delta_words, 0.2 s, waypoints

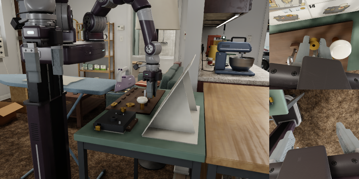R -233 104 565, 1 100 1, -20 1 -98, 94. L 88 283 1007, 0 100 0, -61 0 -79, 22. Base. Camera 352, 0 25 97, 100 -1 0

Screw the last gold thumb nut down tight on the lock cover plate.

R right 0 L left 8 up 31 near 14 ccw 6 close 22 B500500500
